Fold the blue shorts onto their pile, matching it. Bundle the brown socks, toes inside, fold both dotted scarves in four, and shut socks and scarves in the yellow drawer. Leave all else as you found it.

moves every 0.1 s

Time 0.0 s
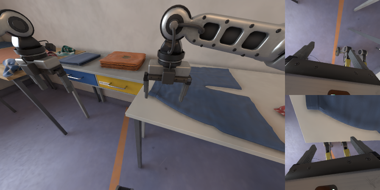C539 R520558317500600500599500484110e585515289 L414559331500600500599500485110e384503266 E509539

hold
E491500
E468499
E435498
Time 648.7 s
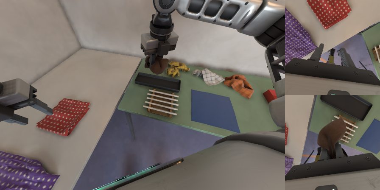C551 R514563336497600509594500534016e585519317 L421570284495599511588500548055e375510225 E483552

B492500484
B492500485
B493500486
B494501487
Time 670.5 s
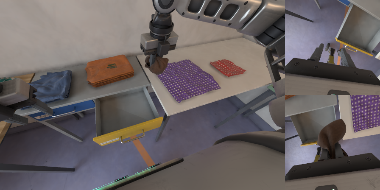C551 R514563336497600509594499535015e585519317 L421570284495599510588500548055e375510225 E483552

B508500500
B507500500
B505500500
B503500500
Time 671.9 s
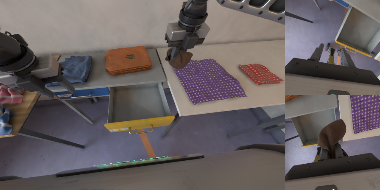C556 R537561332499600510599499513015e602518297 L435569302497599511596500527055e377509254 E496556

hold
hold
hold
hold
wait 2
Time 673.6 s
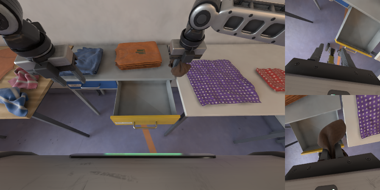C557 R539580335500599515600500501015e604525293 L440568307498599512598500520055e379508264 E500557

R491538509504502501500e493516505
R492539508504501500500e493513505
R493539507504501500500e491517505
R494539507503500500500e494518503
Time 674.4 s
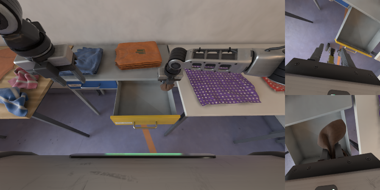C557 R534614341500597525600500500015e597540296 L440568307498599512598500520055e379508264 E500557

R497539505503499501500
R497535504503498501500
R498529503e493512500
R499521501502499500500
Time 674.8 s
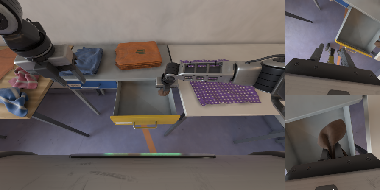C557 R533627342499596528600500501015e593548296 L440568307498599512598500520055e379508264 E500557

R500514501
R499507500
R500502500
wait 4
R500499500
hold
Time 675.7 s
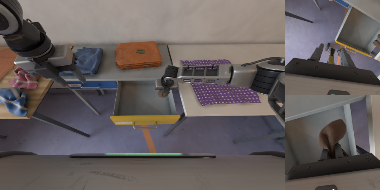C557 R533631343499596529600500501015e592550296 L440568307498599512598500520055e379508264 E500557

hold
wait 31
R500502501
R500506501
R500511501
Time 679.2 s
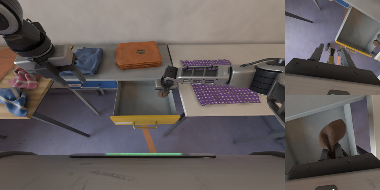C557 R533632343500596529600500501015e592550296 L440568307498599512598500520055e379508264 E500557

R499514501
R499517501
R499518501
R499519502
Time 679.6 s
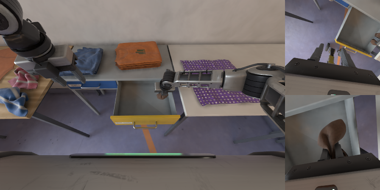C557 R532639344499596529600500501015e589554296 L440568307498599512598500520055e379508264 E500557

R500519502
R500519503
R500518503e491507501
R499518503
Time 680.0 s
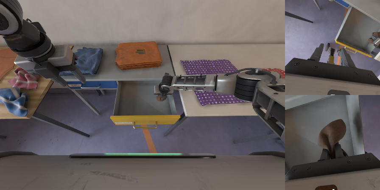C557 R532648345499596529600500501015e586558296 L440568307498599512598500520055e379508264 E500557

R499518503
R500519503
R500518503
R500518503
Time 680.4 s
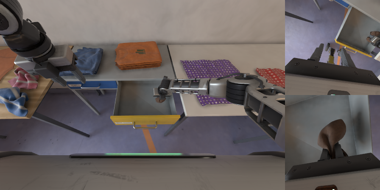C557 R532655346500596529600500501015e581563295 L440568307498599512598500520055e379508264 E500557

R500518504
R500516504
R500513503
R500509502
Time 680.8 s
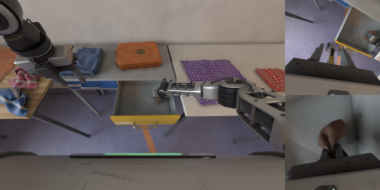C557 R532663348499596529600500501015e577567294 L440568307498599512598500520055e379508264 E500557

R500506502
R500503501
hold
R500500500
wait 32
R500503500
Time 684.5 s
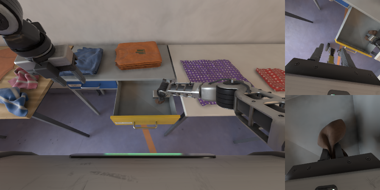C557 R532664348499596529600500501015e576568294 L440568307498599512598500520055e379508264 E500557

R500506501
R499506501
R499503501
hold
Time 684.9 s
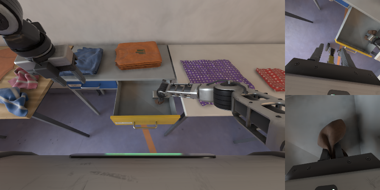C557 R532666348499596529600500501015e574569294 L440568307498599512598500520055e379508264 E500557

R500501500500500500510
R500501500500500500505
hold
hold
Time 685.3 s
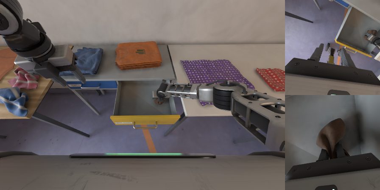C557 R532666348500596529600500501021e574569293 L440568307498599512598500520055e379508264 E500557

R501500500500500500509
hold
hold
hold
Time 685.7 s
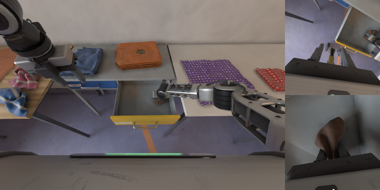C557 R532666348499596529600500501030e574569293 L440568307498599512598500520055e379508264 E500557

R500500500500500500510
hold
R500500500500500500511
hold
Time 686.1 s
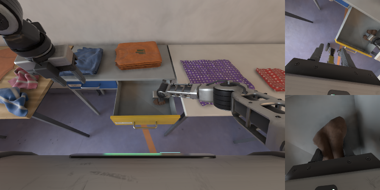C557 R532666348499596529600500501051e574569293 L440568307498599512598500520055e379508264 E500557

R500500500500500500512
hold
R500499500500500500511
hold
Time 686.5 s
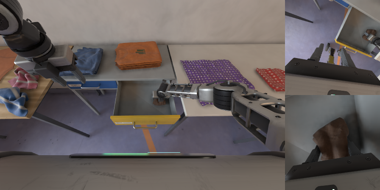C557 R532666348499596529600500501074e574569293 L440568307498599512598500520055e379508264 E500557

R500499500500500500511
hold
R500500500500500500512
R500500500
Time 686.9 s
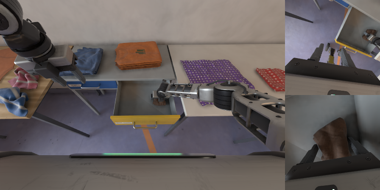C557 R532666348499596529600500501097e574569293 L440568307498599512598500520055e379508264 E500557

R500499500500500500511
hold
hold
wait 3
R500496499
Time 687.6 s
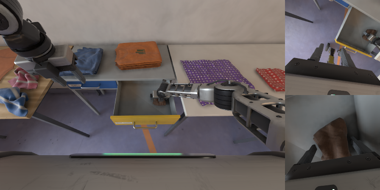C557 R532666348499596529600500501108e574569293 L440568307498599512598500520055e379508264 E500557

R500492498e506493503
R500486496e510490504
R500482494e513489503
R500479494e515488502
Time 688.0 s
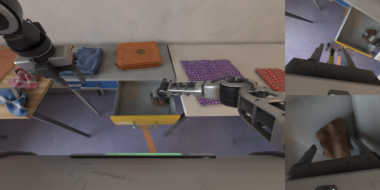C557 R532661347499596529600500501108e578565295 L440568307498599512598500520055e379508264 E500557

R500477494e515488502
R500476495e514487502
R500476495
R500477495499500500500
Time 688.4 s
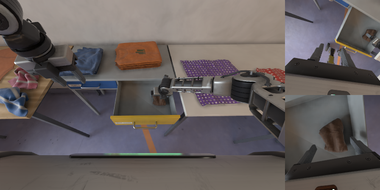C557 R532650344500596529600500501108e585560295 L440568307498599512598500520055e379508264 E500557

R501477494498500500500
R501476495
R501476495498500500500
R501476496
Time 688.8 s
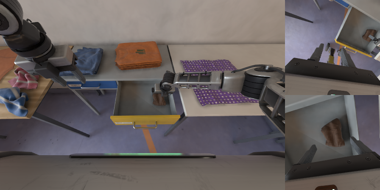C557 R533641342500596528600500501108e589554296 L440568307498599512598500520055e379508264 E500557

R502477496498500500500e508485502
R502479496
R502482497
R501487498499500500500
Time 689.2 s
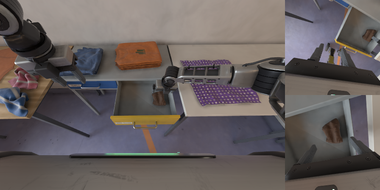C557 R534630340499597525600500501108e593549296 L440568307498599512598500520055e379508264 E500557

R500492499
R500496500
hold
hold
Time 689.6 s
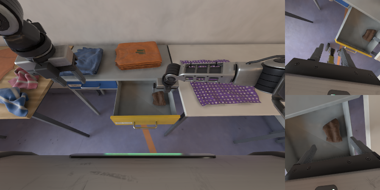C557 R534628340499597525600500501108e594548296 L440568307498599512598500520055e379508264 E500557

hold
R501499499500498499500 L501501501500502500500
R501496498499495499495 L501502501500505500500
R502493496499491499500 L502504501500508501500
R503491495499488498495 L503506502499511501500
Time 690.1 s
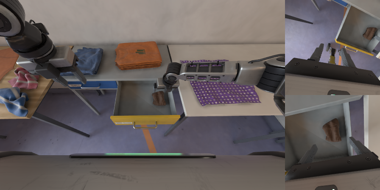C557 R534627340499597524600499506103e595547296 L440569307499599512599500515055e379509264 E500557

R503490494499486498500 L504507503499513501500
R503488494499485498496 L504507503500514501497
R503488493498484498500 L505507503500515501500
R504488492498484497495 L505507503499515501500
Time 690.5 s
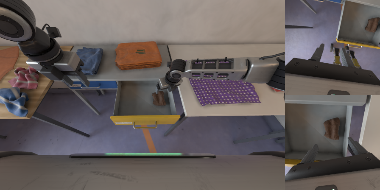C557 R536621337497598522595496530094e598543295 L442573309499599511600502492052e381509267 E500557

R504488493499485497500 L504507503499515501500
R503488493499485498496e506487499 L504507503500515501500
R504488493498484498500 L504507503500515501500
R504488494498484497495 L504507502499514501500
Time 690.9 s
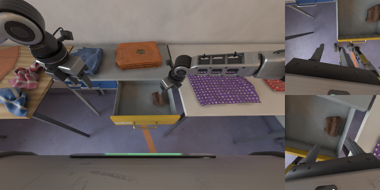C557 R537616334496598519585494552085e601538294 L444575310500599510595503470052e382509270 E500557

R503488493499484497500 L505507503499514501500e503497506
R504488493499485498496 L504507503500515501497
R504488493498485498500 L504507503500515501500
R504488494498484498496 L504508503499515501500
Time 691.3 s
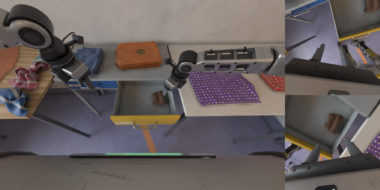C557 R539611331495599516570492571076e603534293 L446579311501600509586504450049e383509273 E500557

R504488493498484498500 L504507503499514501500
R504488493499485497495 L504507502500514501500
R503488493499485497500 L505507502500515501500
R504488494499484498496 L504507503499515501500
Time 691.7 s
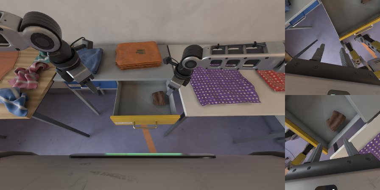C557 R540606328496599513552491585067e606531291 L448582312501600508573505432049e385510276 E500557

R504488494498484498500 L504507504499515502500
R504488493498485497495 L504507503500514502497
R504488493499485497500 L504507503500514501500e505498506
R504488493499484498496e504490497 L504507502499515501500
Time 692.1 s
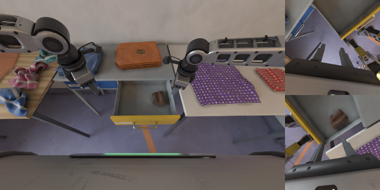C557 R542601325497599510533492594058e607528290 L449584313500600507559506419046e387510279 E500557

R504488494498484498500 L505507502499515501500
R504488493498485498495 L504508503500515501500
R504488493499485498500 L504508503500514501500
R504488493499485498497 L504507503499514501500
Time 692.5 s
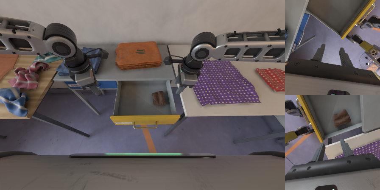C557 R544595322498600507506493600049e609524288 L451588315500600506536506407046e390511282 E500557

R504489494499486497500 L504506503499513501500
R503491495499488498500 L503505502500511500500
R502494497499492499500 L502503501500508500500
R502496498499495499500 L501502501500505501500
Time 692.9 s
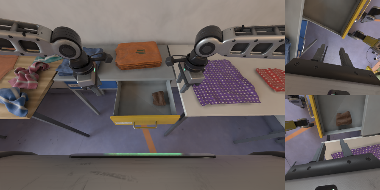C557 R545591320499600505489495599046e610522287 L453590316500600505520505402046e391512284 E500557

R501498499
R501499500500499500500 L500501500
R500500500
hold
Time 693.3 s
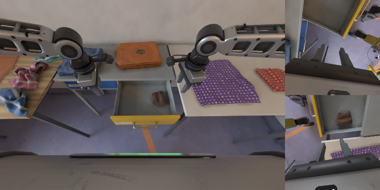C557 R546590319500600505486495599046e610522287 L453591316500600505518505402046e391512284 E500557

hold
hold
B496500500
B485500500
B473500500
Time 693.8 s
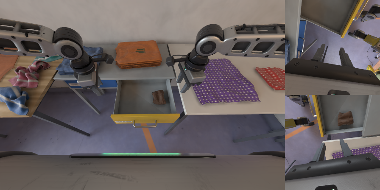C557 R546591319500600505486495599046e610522287 L453591316500600505519505402046e391512285 E500557

B469500500
B479500500
B493500498
B501500494
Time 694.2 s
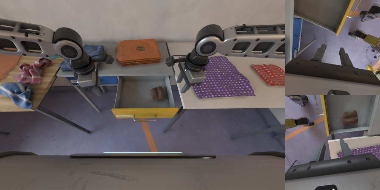C557 R546591319500600505486495599046e610522287 L453591316500600505519505402046e391512284 E500557

B502500487
B501500480
L501499499 B500500473
R501500500 B500500467
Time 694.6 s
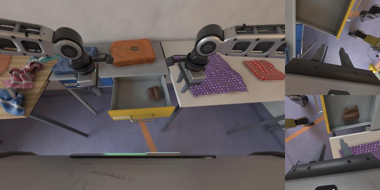C557 R546591319500600505486495599046e610522288 L453591316500600505519505402046e391512283 E500557

L501500501500501500500 B500500460
B500500454
B499500448
B499500443
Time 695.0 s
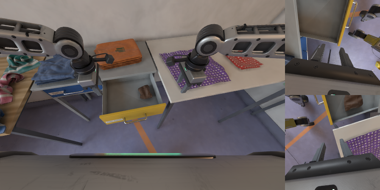C557 R546590319500600505486495599046e611522286 L453591316500600505518505402046e392512284 E500557

B500500438
B500500434
R501501500 B500500429
R501500499 B500500426
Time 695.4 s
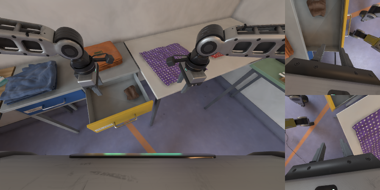C557 R546591319500600505486495599046e609522290 L453591316500600505518505402046e390512281 E500557

B500500423
B500500420
L501500500 B500500418
B500500416
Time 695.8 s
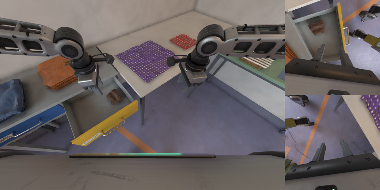C557 R546590319500600505486495599046e609522290 L453591316500600505518505402046e390512281 E500557

B500500415
B500500415
B500500416
B500500417
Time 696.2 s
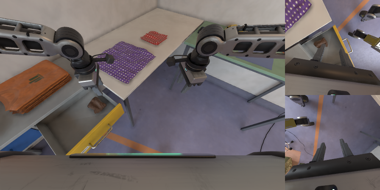C557 R546590319500600505486495599046e611522286 L453591316500600505518505402046e392512285 E500557

B500500418
B500500420
B500500422
B500500425
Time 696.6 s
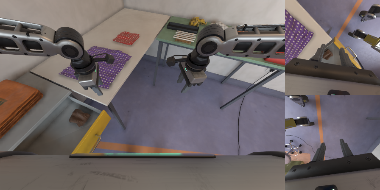C557 R546590319500600505486495599046e611522286 L453591316500600505518505402046e392512285 E500557

B500500429
B500500433
L499500500 B500500438
B500500443
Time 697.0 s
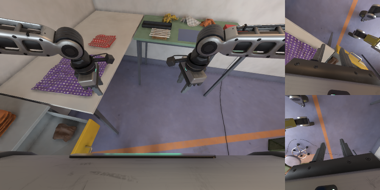C557 R546591319499600505486495599046e609522289 L453591316500600505518505402046e390512282 E500557

B500500448
R499500500 B500500453
B500500460
B500500466
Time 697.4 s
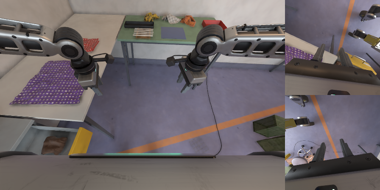C557 R546591319500600505486495599046e610522288 L453591316500600505518505402046e391512283 E500557

L499500499 B500500472
B500500479
B500500486
R499500501 B500500493
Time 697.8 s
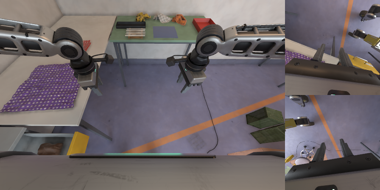C557 R546591319500600505486495599046e610522287 L453591316500600505518505402046e391512284 E500557

B503500498
B510500501
B521500501
B531500500
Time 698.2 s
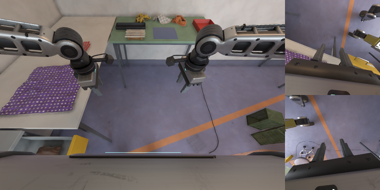C557 R546590319500600505486495599046e610522285 L453591316500600506518506402046e391512283 E500557

B541500499
B549500499
B556500500
B561500500
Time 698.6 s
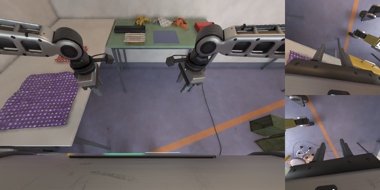C557 R546590319500600505486495599046e610522283 L453591316500600505518505402046e391512281 E500557

B565500500
B567500500
B568500500
B567500499
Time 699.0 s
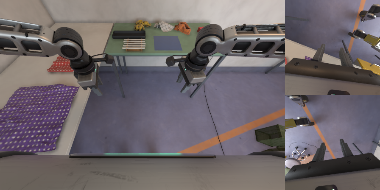C557 R546591319500600505486495599046e610522283 L453591316500600505518505402046e391512281 E500557

B564500499
B560500500
B554500500
B547500500
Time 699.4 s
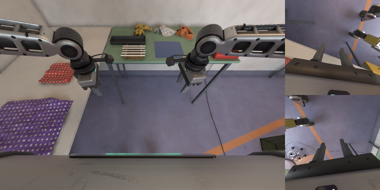C557 R546591319500600505486495599046e610522284 L453591316500600505518505402046e391512281 E500557

B539500500
B530500500
B520500500
B509500500
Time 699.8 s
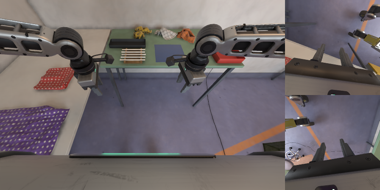C557 R546591319500600505486495599046e610522286 L453591316500600505518505402046e391512283 E500557

hold
hold
hold
hold
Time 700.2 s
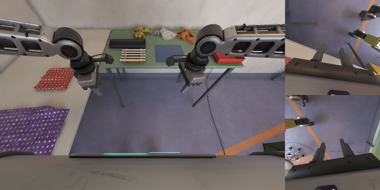C557 R546591319500600505486495599046e610522287 L453591316500600505518505402046e391512284 E500557

hold
hold
hold
B501500504
B503500511
